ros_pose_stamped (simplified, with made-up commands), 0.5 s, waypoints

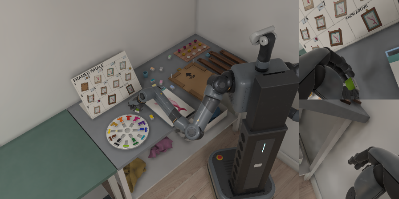R 291 -171 729, 1 1 -100, 92 -39 1, 96, tips 17 -13 122, 29 106 123, 6 107 125, -18 107 121. L 237 682 851, 0 0 -100, -60 -80 0, 25, tips 17 -26 123, 25 -68 125, 6 -68 125, -13 -40 61. Base. Camera -1047 619 2252, 69 -1 -72, -12 -99 -10
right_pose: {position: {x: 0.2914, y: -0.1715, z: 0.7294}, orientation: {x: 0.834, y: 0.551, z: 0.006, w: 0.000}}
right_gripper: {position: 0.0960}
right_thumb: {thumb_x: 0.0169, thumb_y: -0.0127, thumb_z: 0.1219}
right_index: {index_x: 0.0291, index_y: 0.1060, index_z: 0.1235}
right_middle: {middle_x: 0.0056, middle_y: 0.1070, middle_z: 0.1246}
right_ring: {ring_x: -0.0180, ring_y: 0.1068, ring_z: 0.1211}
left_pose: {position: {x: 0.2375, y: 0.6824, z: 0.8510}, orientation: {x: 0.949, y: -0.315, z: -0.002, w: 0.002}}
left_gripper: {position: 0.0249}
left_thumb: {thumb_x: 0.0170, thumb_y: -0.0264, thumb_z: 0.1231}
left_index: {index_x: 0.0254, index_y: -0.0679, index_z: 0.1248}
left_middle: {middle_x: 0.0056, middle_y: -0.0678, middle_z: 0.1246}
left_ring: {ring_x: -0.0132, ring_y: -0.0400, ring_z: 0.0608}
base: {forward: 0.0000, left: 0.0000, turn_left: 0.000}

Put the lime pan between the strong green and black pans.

right_pose: {position: {x: 0.2913, y: -0.1714, z: 0.7295}, orientation: {x: 0.834, y: 0.551, z: 0.006, w: 0.000}}
right_thumb: {thumb_x: 0.0168, thumb_y: -0.0127, thumb_z: 0.1219}
left_pose: {position: {x: 0.1623, y: 0.7131, z: 0.8641}, orientation: {x: 0.873, y: -0.488, z: -0.004, w: 0.007}}
left_gripper: {position: 0.0104}
left_thumb: {thumb_x: 0.0179, thumb_y: -0.0415, thumb_z: 0.1194}
left_index: {index_x: 0.0245, index_y: -0.0594, index_z: 0.1228}
left_middle: {middle_x: 0.0056, middle_y: -0.0605, middle_z: 0.1224}
left_ring: {ring_x: -0.0132, ring_y: -0.0410, ring_z: 0.0580}
